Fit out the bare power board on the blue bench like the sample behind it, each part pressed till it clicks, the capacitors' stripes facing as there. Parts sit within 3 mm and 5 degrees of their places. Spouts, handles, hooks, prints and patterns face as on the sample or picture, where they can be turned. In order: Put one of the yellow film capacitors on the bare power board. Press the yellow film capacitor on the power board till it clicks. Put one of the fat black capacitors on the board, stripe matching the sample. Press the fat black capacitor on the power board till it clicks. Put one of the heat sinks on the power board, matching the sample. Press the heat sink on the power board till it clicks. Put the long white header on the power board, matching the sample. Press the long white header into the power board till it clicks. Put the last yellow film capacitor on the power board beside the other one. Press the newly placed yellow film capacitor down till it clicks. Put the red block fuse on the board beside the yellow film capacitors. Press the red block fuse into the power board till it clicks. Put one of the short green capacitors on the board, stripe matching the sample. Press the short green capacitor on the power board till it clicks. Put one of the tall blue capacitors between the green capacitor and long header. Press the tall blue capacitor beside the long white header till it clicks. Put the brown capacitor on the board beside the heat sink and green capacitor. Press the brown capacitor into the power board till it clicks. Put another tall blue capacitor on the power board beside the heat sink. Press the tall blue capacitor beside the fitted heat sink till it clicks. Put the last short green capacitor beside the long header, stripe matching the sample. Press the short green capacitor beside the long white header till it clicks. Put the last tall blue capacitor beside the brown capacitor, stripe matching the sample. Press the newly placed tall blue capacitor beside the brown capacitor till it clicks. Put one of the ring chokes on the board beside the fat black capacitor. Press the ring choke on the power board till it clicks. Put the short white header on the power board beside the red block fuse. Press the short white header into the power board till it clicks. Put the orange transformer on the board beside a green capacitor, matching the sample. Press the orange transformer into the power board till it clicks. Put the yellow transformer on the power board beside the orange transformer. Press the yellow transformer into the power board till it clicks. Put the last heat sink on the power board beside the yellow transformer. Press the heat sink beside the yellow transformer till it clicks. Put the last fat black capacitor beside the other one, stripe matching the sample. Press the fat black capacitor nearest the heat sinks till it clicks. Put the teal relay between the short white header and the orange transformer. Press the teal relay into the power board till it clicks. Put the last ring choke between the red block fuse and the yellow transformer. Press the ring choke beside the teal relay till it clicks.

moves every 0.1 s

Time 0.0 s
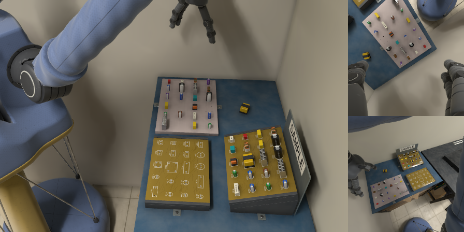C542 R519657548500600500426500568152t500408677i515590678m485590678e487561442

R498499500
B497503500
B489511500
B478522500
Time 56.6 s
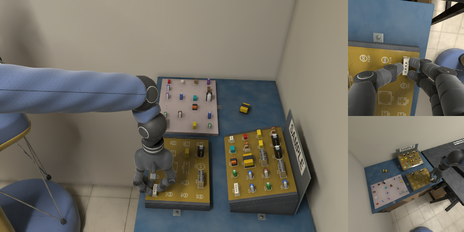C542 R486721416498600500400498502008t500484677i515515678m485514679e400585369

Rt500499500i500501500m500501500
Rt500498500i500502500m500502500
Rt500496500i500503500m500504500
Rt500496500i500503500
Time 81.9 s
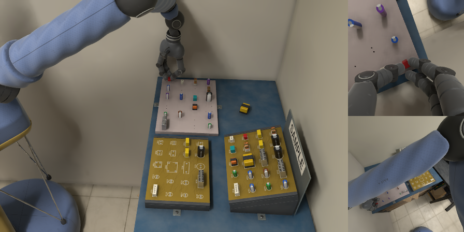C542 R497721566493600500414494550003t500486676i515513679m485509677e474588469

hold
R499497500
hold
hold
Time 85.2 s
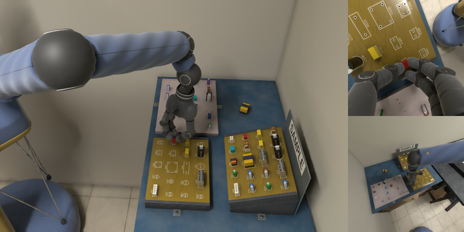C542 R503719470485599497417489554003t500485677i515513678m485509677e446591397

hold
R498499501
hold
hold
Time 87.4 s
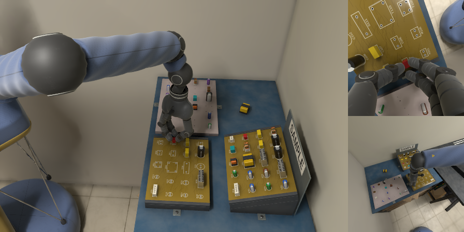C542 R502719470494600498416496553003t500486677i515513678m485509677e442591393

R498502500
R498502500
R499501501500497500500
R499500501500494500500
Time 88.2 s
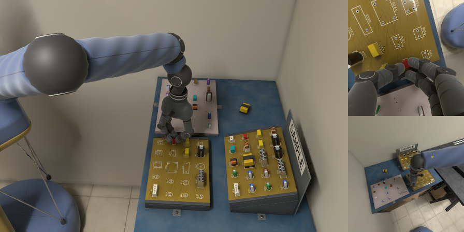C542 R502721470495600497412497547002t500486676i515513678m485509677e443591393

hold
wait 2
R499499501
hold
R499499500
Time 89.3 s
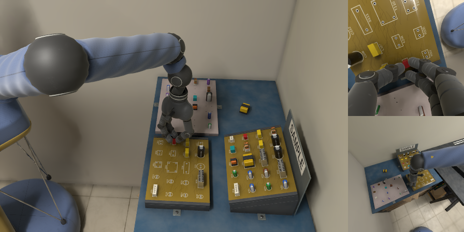C542 R503721470495600497412497547003t500486677i515514678m485509677e443591393

Rt500497500i500503500m500503500
Rt500496500i500504500m500504500
hold
Ri500501500m500504501
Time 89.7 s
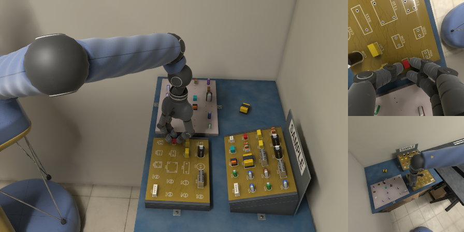C542 R503721470495600497412497547011t500482677i515518679m485513677e443591393

Rm500504501
R498496500
R498493500
R498490500501500500500
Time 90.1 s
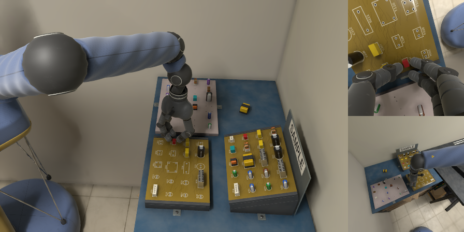C542 R502719470495600498412497547013t500482677i515517679m485516678e442591393

R498488500503500501500
R497490500504500501500
R498494500
hold
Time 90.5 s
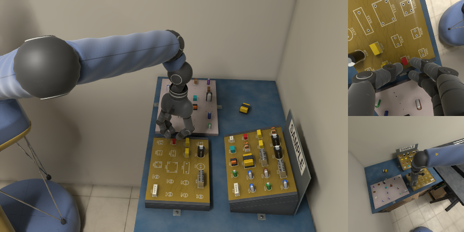C542 R502716470494600502412494547013t500482677i515517679m485516678e440591390

hold
hold
R491499500501500501500
R485499500502500502500
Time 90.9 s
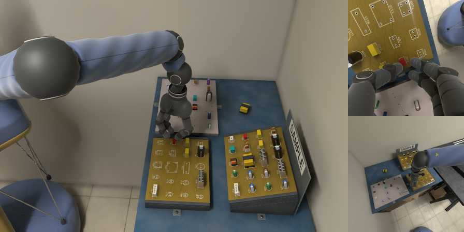C542 R501717470493600502412493547013t500482677i515517679m485516678e439591390

R487499500
R492500501
R496502501
R499503500
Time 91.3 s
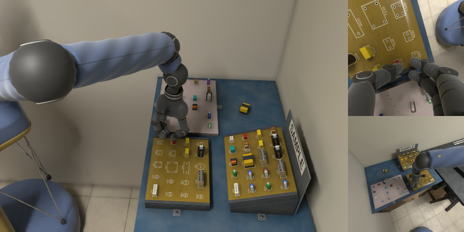C542 R497717470492600503412492547012t500482676i515517679m485516678e438592388

R501504498
R503507497
R505511496t500497501
R506514496t500494502
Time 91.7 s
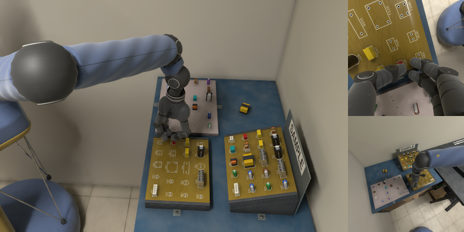C542 R500719469493600503412492547004t500491672i515517679m485516678e439593388

R504516496t500490505
R502518497t500485507
R499516499t500480510
R495513502t500475512
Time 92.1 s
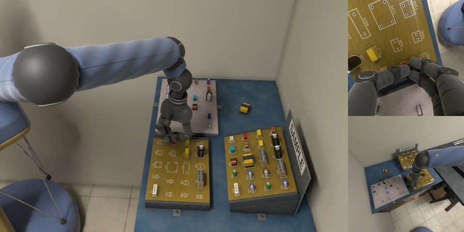C542 R501720468493600503412492547000t500496668i515517679m485516678e440594388

R489505505t500472514
R485497507t500470514
R488491506t500472511
R494487503t500477507
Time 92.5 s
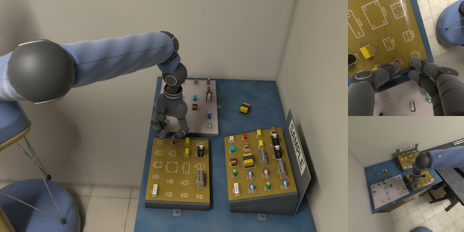C542 R497716471493600503412492547025t500470681i515517679m485516678e438592388

R497490501
Rt500509497
Rt500517495
R498497500t500517495
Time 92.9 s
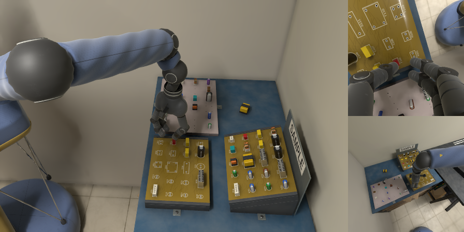C542 R497715471492600503412491547019t500475679i515517679m485516678e437591388

hold
hold
R501494502500498500500t500501499m500501500
R504490504500494499500e503494507
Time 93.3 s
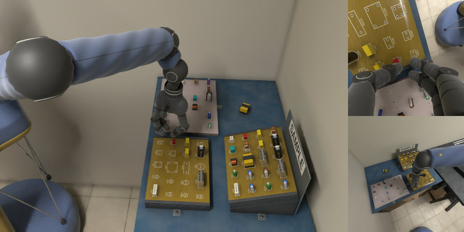C542 R497713471492600503411491545013t500481677i515517679m485517678e437590388

R512488509500486499500e507490514
R521489514500479498500e515494520
R529492518500473498500e522501522
R532495519500469498500
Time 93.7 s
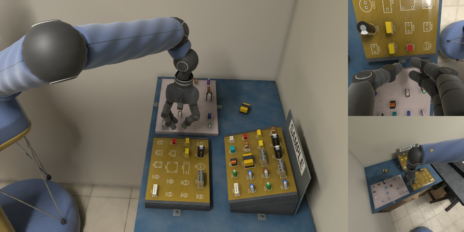C542 R506710477493600501402493518014t500481676i515517679m485517678e443587397

R534497521500467498500
R534497522500467497500
R534499522500466497500e522497534
R535502521500465498500e523499535
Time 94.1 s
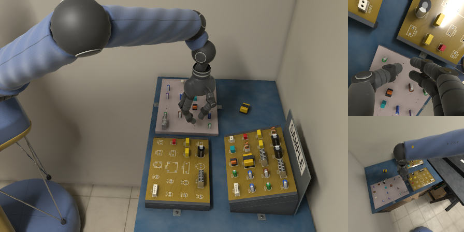C542 R522709486496600498406495467014t500481676i515517679m485517678e452582414

R531507518500469498500
R526511516500473498500
R517512511500479498500
R508511505500487498500
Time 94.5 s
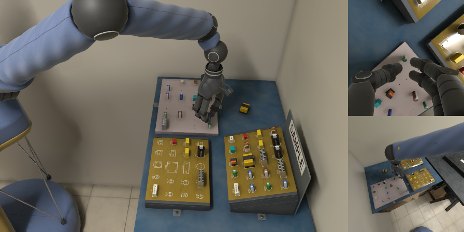C542 R534715493498600496428495430014t500481676i515517678m485517678e459581429

R502508501500493499500
R500503500
hold
hold
R498499500
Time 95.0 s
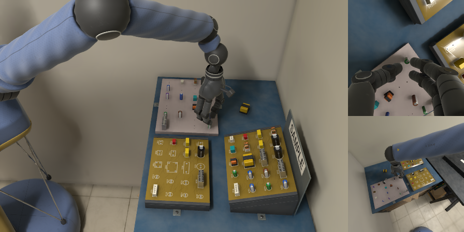C542 R535717494498600495431496428014t500481676i515517678m485517678e460582430

R497502500
R497506500
R497510500501500499500
R498513500
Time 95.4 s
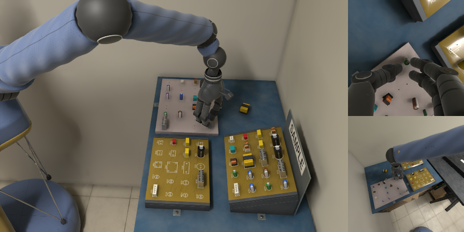C542 R534720494499600496431496428014t500481676i515517678m485517678e461583429

R498511499
R498507500
R498502500500500500500
hold
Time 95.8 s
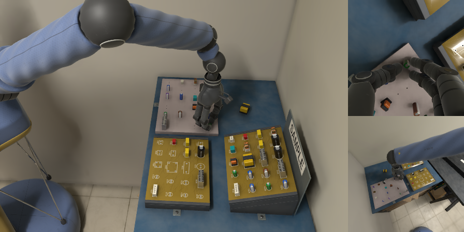C542 R534724494499600496431497428014t500481676i515517678m485517678e463585429

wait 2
Rt500504500i500495499m500496500
Ri500494500m500495500
Rt500504500i500494500m500495500
Ri500498500m500495500
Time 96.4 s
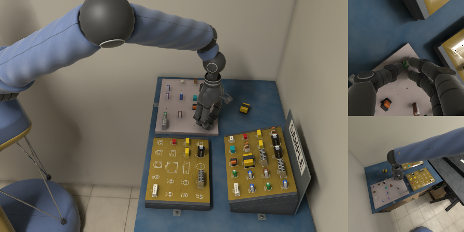C542 R534724494499600496431497428006t500484677i515513679m485513678e463585429

Rt500499500i500500499m500495500
Rm500495500
Rt500503499i500496499m500499499
hold
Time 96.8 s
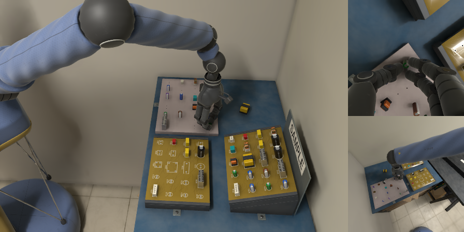C542 R534724494499600496431497428005t500484677i515513678m485508678e463585429

hold
Ri500496499
hold
hold
R499498500
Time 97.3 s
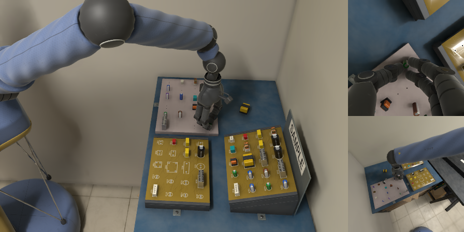C542 R534724494499600496431497428004t500485677i515513679m485509677e463585429

R499495500
R499490500
R498485501
R498484501
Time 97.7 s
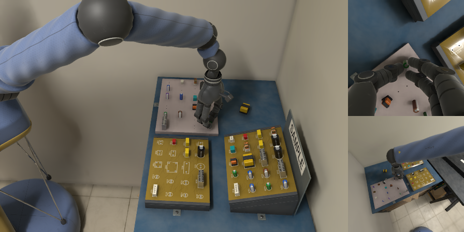C542 R534722494499600496431497428004t500485677i515513679m485509677e461584429

R498489500
hold
hold
hold
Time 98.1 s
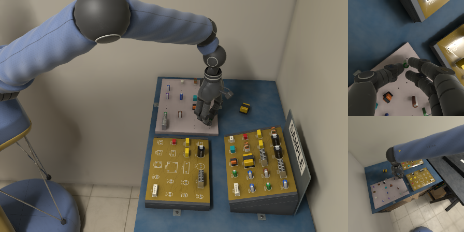C542 R534719494499600496431497428004t500485677i515513679m485509677e461583429

R499492500500502500500
R498485499500505500500
R496478494500513499500
R495474487501522499500
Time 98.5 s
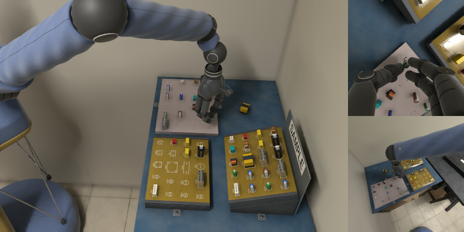C542 R534715493499600496427497432004t500485677i515513679m485509677e458581427

R493476478501530499500
R491482471501535499500
R489488467500537499500
R489492466500537500500
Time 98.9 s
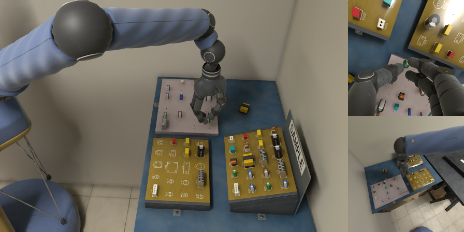C542 R531706481500600499402500479004t500485677i515513679m485509677e452584411

R489495465500538500500
R489498465500537500500e486514469
R488498464501537500500e481500478
R488497464500537500500e480498479
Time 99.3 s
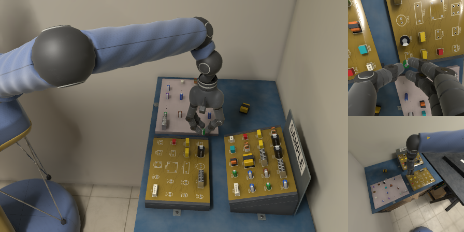C542 R526706465500600501407500536004t500485677i515513679m485509677e444589397

R489497465500537500500e483507476
R489499465501537500500e484513474
R489499464501537500500e480499483
R489498464501537501500e479492488
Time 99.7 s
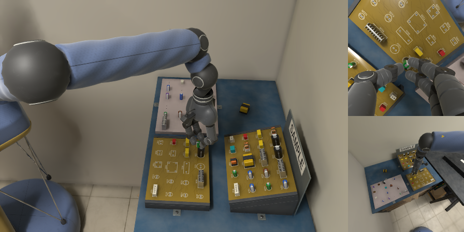C542 R522705449501600502441499581004t500485677i515513679m485509677e434590386

R489497465501538501500e480500484
R489498465501537501500
R489499464500537501500
R489499465501537501500
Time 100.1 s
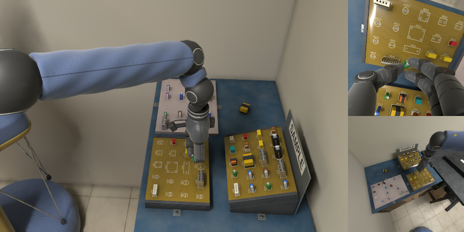C542 R518705436501600504487497599004t500485677i515513679m485509677e424591378

R489499465501537501500
R488501465501537501500
R489504466501536502500
R490508467501533502500
